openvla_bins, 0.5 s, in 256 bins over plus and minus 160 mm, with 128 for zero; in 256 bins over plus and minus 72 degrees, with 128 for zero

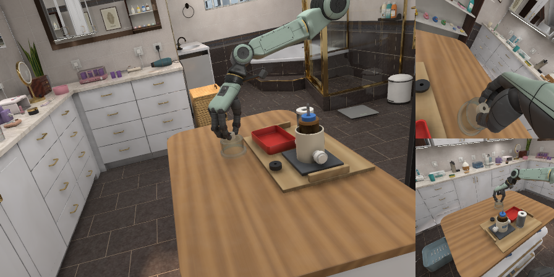R 78 -20 1001, 19 90 38, -76 39 -53, 22, tips 20 36 148, 31 76 150, 8 77 150, -13 51 68. Camera 1271, -18 -90 -39

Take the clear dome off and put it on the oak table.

129 145 137 129 130 129 15 130 128 128 128 128 128 127 127 128 128 128 128
